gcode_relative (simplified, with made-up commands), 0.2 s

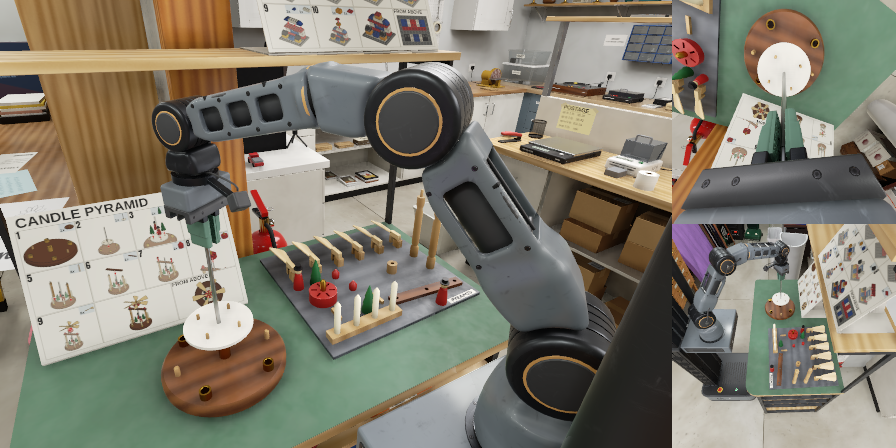R 489 315 298, 0 0 -100, -57 82 0, 8. Base. Camera -103 389 622, 78 -42 -47, -47 -88 2

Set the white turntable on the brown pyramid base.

G91 G1 X0.5 Y0.4 Z-6.4 A0.0 B0.0 C0.0 S0.1
